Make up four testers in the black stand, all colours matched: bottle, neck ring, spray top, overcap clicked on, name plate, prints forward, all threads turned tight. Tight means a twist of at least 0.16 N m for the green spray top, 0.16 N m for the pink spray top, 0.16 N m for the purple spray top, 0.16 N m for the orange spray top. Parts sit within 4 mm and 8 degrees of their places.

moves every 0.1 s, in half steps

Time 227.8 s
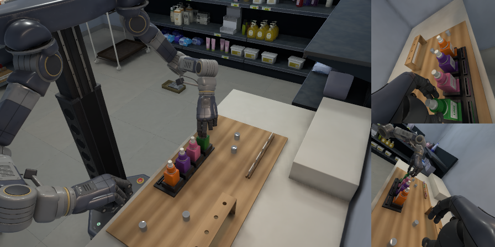C539 R450642352527594521574466558035t515522624i524572625m506572625r490540566l478540559e364622372 L508670451501600501507499600024t515474625i524435626m507435626r490460566l479461559e484644543

Lt500495500i500504500m500505500
Lt500497499m500503499
Lt501487496i499508498m500508497r500500498l500499499
Lt502477492i498512496m499513495r500500497l501500497
Lt502477492m499512495l501500497
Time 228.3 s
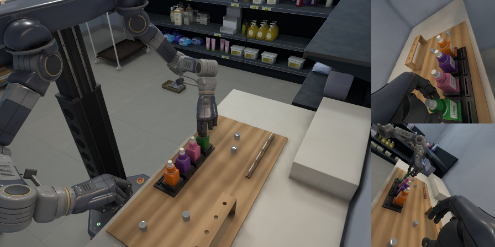C539 R450642352527594521574466558035t515522624i524572625m506572625r490540566l478540559e364622372 L508670451501600500507500600019t515471624i524437625m506437625r490460564l479461557e483644543

L499498501500508500500t502478493i498511496r500500497l501500497
L499498501500526500500t502480494r500500497
L500500503500550500500t501481494i499510497m500510496l500500498
L500500503500576500500t501482494i499509497r500500497l500500498
L500500503500592500500t500483495i499508498m500508497l500499498
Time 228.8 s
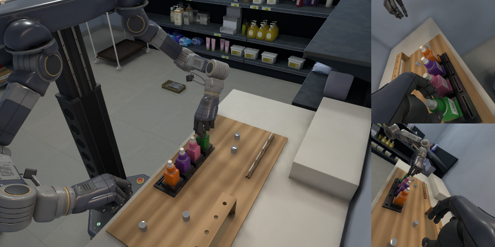C539 R450642352527594521574466558035t515522624i524572625m506572625r490540566l478540559e364622372 L508670451501600500550499586019t516471624i524438625m506437625r490460560l479461554e492638541

L501500501500596500500t500484496r500499497l500499498e571442447
L500500503500598500500t500485496m500507497l500499498
L500498503500598500500t500486496i498508498r500499498
L499500501500598500500t500487496i499507498m500507498l500499499
L499500501500598500500m500506498r499499499l500499499e530448417
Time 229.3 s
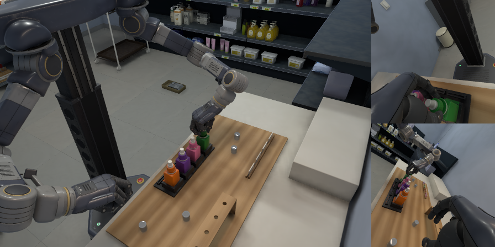C539 R450642352527594521574466558035t515522624i524572625m506572625r490540566l478540559e363622372 L508670451500600500599500510019t516472624i524437626m506437625r490459557l478459552e507624523

L499500501500598500500t499488497i499506498e530430420
L500498503500598500500r500499499e527418422
L500498503500588500500r500499499e519422428
L500498503500570500500e509440443
L500498503500548500500e503458463
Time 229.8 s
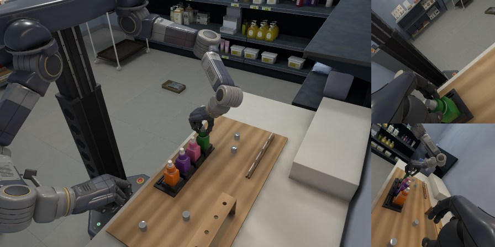C539 R450643352527594521574466558035t515522624i524572625m506572625r490540566l478540559e363622372 L508670450500600500577500436020t515472624i524437625m507437626r490458556l478458551e514605504

L500498503500522500500
hold
hold
hold
Lt500492498i499504499m500504499
Lt500499500i500501500m500501500
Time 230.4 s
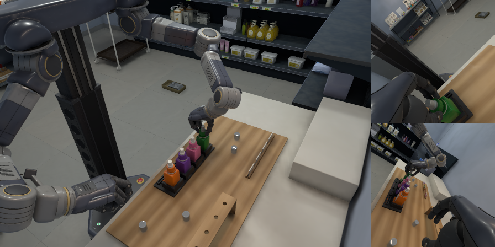C539 R450642352527594521574466558035t515522624i524572625m506572625r490540566l478540559e363622372 L508670450500600500574500432020t515472624i524437625m507437626r490458556l478458551e514603502

Lt500501500i500499500m500499500
Lt500502500i500497500m500497500
Lt500503500i500496500m500496500
Lt500503500
L499500504t500501500
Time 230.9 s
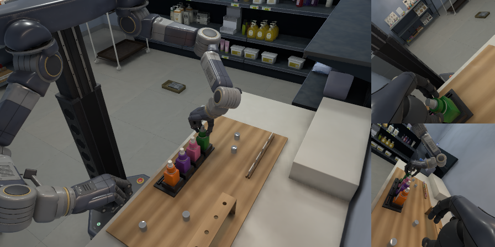C539 R450642352527594521574466558035t515522624i524572625m506572625r490540566l478540559e363622372 L508670450500600500574500432028t515476625i524433626m507433626r490458556l478458551e514603502

Li500498500m500498500r500501501l500501501
L500500503500492500500t500502500i500496500m500496500r500503503
L500500503500474500500t500502500r500502506l501502505
L500500503499450501500l501501504
L499500504499426499500e507516555
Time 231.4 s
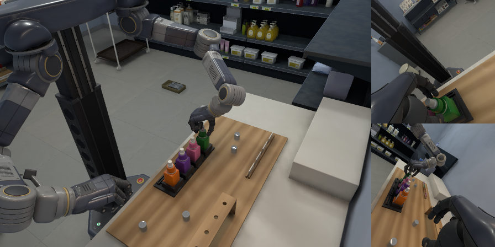C539 R450642352527594521574466558035t515522624i524572625m506572625r490540566l478540559e363622372 L508670450500600500590500456034t515478625i524429626m507429626r490460562l479460555e514605506

L499498504499410499500m500500499r500500502l500500504
L499498504499404501500r500500502e502524582
L499500504499404501500r500500502l500501503
L500498503500404500500r500500502l500500501
L500498503499404499500r500500502e480526593
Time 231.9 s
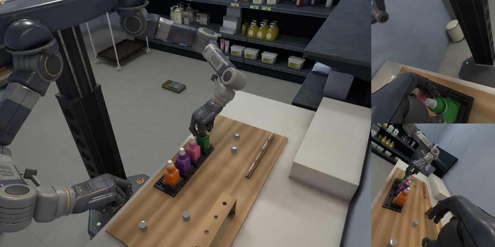C539 R450642352527594521574466558035t515522624i524572625m506572625r490540566l478540559e363622372 L508670451500600500594500535034t515478625i524429626m507429625r490460564l478461559e513612529

L499500504499404499500
L497500503500404500500e471518585
L497500503500404500500
L497498503499406501500e466520562
L497498503497410500500e459536544
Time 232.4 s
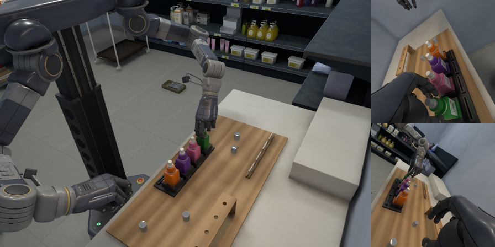C539 R450642352527594521574466558035t515522624i524572625m506572625r490540566l478540559e363622372 L508670451501600501521499598034t515478625i524429626m507429625r490460566l478461559e504617551

L499500501500414500500
L497500500500414500500
L500498500500412500500e459564487
L500498500501408499500
L500500503501404499500
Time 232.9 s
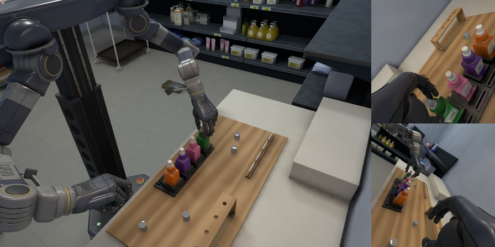C539 R450642352527594521574466558035t515522624i524572625m506572625r490540566l478540559e364622372 L508670450500600500441499580034t515478625i524429626m507429625r490460566l478461559e493633550

L500500503500402497500e469562426
L500500503501404499500t500497500i500502500m500502500
L500500503503418500500t500496499i500503499m500501500l501500500
L499502504503440500500t500498500i500503500
L499504504503466500500t500496500i500505500m500505500
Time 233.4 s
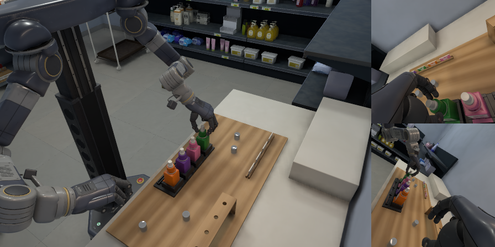C539 R450642352527594521574466558035t515522624i524572625m506572625r490540566l478540559e364622372 L508670450500600500402500520029t515475624i524432625m507430625r490460566l479461559e487645531

L499502504501488499500
L499500504501498499500t500496500i500505500
Lt500496500m500504500
Lt500491498i499505499m499504499r500500499
Lt502480493i498510496m499509496r500500497l500500498
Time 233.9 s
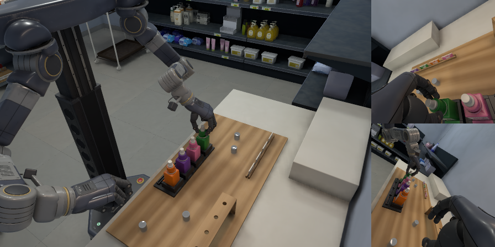C539 R450642352527594521574466558035t515522624i524572625m506572625r490540566l478540559e364622372 L508670451500600501402500518020t515472624i524436626m506435625r490460565l479461559e487645529

Lt503474490i498513495m499511495
Lt502478492i498511496m500510496r500500497l501500497
L500500503500516500500t502478492i498513496m500511496r500500497e507492518
L500500503500538500500t502478493l501499498
L501500504500564500500t502479493i498512496m500510496r500500497l500500498e511478565
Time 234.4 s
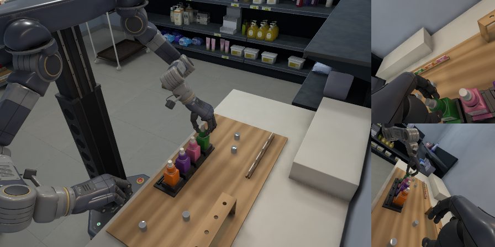C539 R450642352527594521574466558035t515522624i524572625m506572625r490540566l478540559e364622372 L508670450500600501407500537018t516470624i524437625m506436625r490460561l479460555e488644533

L499500504500584500500t501480494i498511497l500500498
L499500504500594503500t501481494i498510497m500508497r500499497l500500498
L500500503500598503500t500482494l500499498e539432571
L500500503499596501500i499509497m500507497r500499498l500499498
L499502504499594501500t500483495r500499498
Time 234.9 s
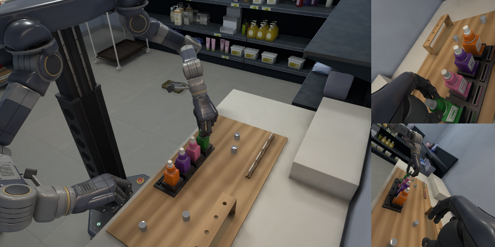C539 R450642352527594521574466558035t515522624i524572625m506572625r490540566l478540559e364622372 L508670451501600501471499596019t515470624i524437625m506436625r490459557l479459552e496629552

L499502504499592501500l500499499
L501500504499588501500r499499499l500499499
L501500501499590501500m499508497r499498499
L501500501500594500500
L500500503500598500500t501482494
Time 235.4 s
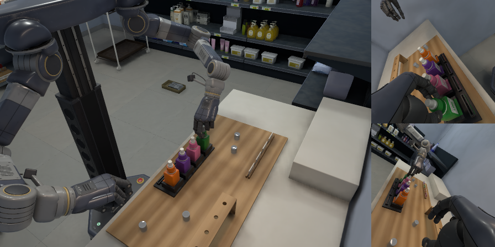C539 R450642352527594521574466558035t515522624i524572625m506572625r490540566l478540559e364622372 L508670451501600500546499589019t515471624i524437625m506436624r490457556l478458551e506616548

L499500501501598501500
L500500500501598501500e532476407
L500500500501598501500
L499500501500598500500t501482494i498510497e519470400
L499500501500598500500
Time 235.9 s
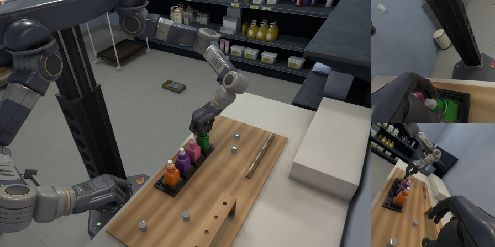C539 R450642352527594521574466558035t515522624i524572625m506572625r490540566l478540559e363622372 L508670451500600499600500506019t515470624i524437625m506436624r490457556l478458551e514611524

L499498501500596500500
L499498501500596500500e498470412
L500498503501586499500
L499498501501566499500
L497500503500542500500
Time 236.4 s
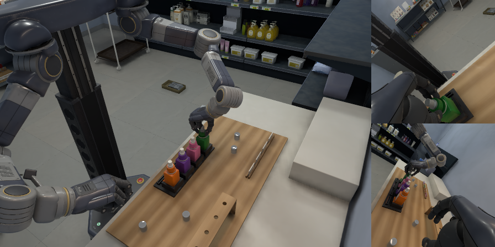C539 R450642352527594521574466558035t515522624i524572625m506572625r490540566l478540559e363622372 L508670450500600500576500436019t515470624i524437625m506436624r490457556l478458551e514604504

L499500504500518500500
hold
hold
hold
Lt500491498i499505499m500504499
Lt501500500i500501500m500501500
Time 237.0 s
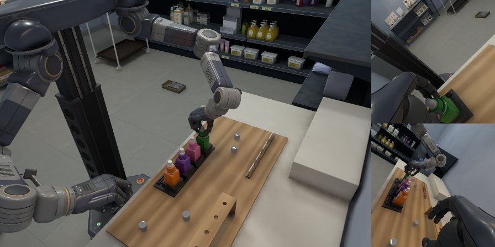C539 R450642352527594521574466558035t515522624i524572625m506572625r490540566l478540559e363622372 L508670451500600500574500432020t515471624i524436625m506436625r490457556l478458551e514604502

Lt500502500i500499500m500499500
Lt500502500i500497500m500497500
Lt500502500i500497500m500496500
hold
Lm500500499
Li500498500m500501500r500502502l500501502
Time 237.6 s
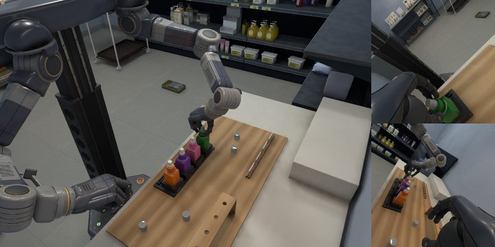C539 R450642352527594521574466558035t515522624i524572625m506572625r490540566l478540559e363622372 L508670451500600500574500432027t515474624i524433626m506432625r490457556l478458551e514604502

L500498503500490500500t500503500i500496500m500497500r500501504l500501503
L500498503500470500500r500503505l501502506e503502517
L500500503499444499500r500501506l500501504
L499500504499422499500i499499500m501499501r500500504l500500503e507520558
L499500504499408501500t500501500r500499503l500500502
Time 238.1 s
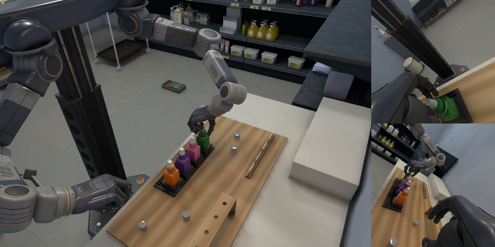C539 R450642352527594521574466558035t515522624i524572625m506572625r490540566l478540559e363622372 L508670450501600500594499466033t515477624i524429626m506429625r490460563l478460557e515606510

L500498503499404501500r500500502e499526585
L499498504500404500500r500500502
L499498504499404499500l501500501e487526595
L499500501499402499500r500500501
L497500503500402500500e472524589
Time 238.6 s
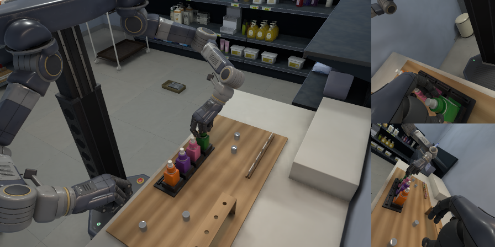C539 R450642352527594521574466558035t515522624i524572625m506572625r490540566l478540559e363622372 L508670451501600500583499555033t515478624i523429626m507429626r490459565l479460559e511614535

L499498504499404501500l500501501
L500498503499404499500
L499500501499408499500e474506556
L497498503499414501500
L497500503500418500500
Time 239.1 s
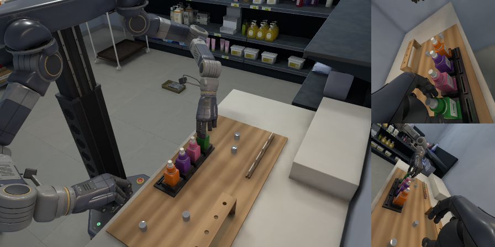C539 R450642352527594521574466558035t515522624i524572625m506572625r490540566l478540559e364622372 L508670451501600501510499600033t515478624i523429626m507429626r490460566l478461560e503617553

L496500501500418500500
L497498500500416500500
L500498500500410500500
L501500501500406497500
L501500501501404499500
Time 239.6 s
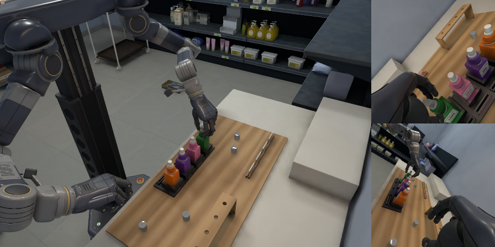C539 R450642352527594521574466558035t515522624i524572625m506572625r490540566l478540559e364622372 L508670450500600500434500575033t515478624i523429626m507429626r490460566l478461560e494633548

L501500501501404499500t500498500i500502500m500502500
L499502504503418500500t500496499m500503499e485536416
L497502506503438500500t500499500
L499502504503464500500t500496500i500506500m500505500
hold
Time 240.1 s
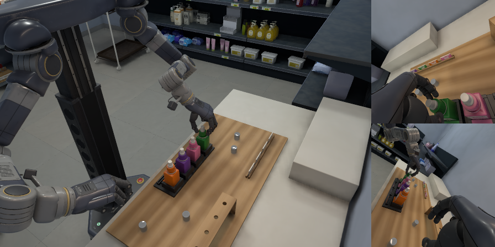C539 R450642352527594521574466558035t515522624i524572625m506572625r490540566l478540559e364622372 L508670450500600500402500519028t515475624i523432626m507432625r490460566l478461560e489643530

L500500506501498499500t500496500i500506500m500504500
Lt500499500m500504500
Lt500490497i500505498m499505498r500500499l501500499
L499500501t502478493i499510496m499510496r500500497l501500497
Lt503472490i498512495m499512494
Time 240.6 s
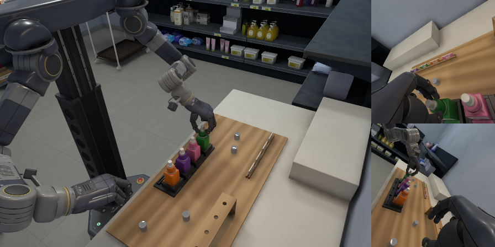C539 R450642352527594521574466558035t515522624i524572625m506572625r490540566l478540559e364622372 L508670451500600501402500517020t515472624i524437625m506436625r490460565l479461559e490643530

L500500503500502500500t502475491r500500497l501500497
L500500503500518500500t502475491i498513496m500512495r500500497l501499497
L500498503500538500500
L500498503500562500500t502477492i498512496r500500497l500500498e514476562
L499500504499584501500t501479493i498511497m500510496r500499497l500500498
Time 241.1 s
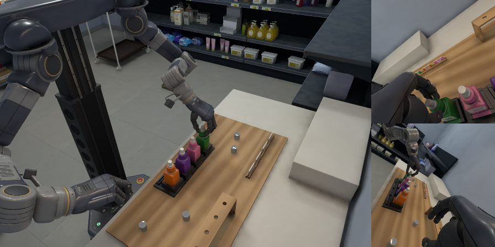C539 R450642352527594521574466558035t515522624i524572625m506572625r490540566l478540559e364622372 L508670450500600501407500537018t516471624i524438625m506437625r490460561l479460555e491640538

L499500504499594501500t501481494i498510497m500509496l500500498e526442584
L499500504500596500500t500482495i498509498m500508497r500499498l500499498
L499500504501594501500t500484495r500499498
L499500504500592503500i499508497m499508497l500499499
L501502504500588503500t500485495i499508497m499507497r500499499l500499499
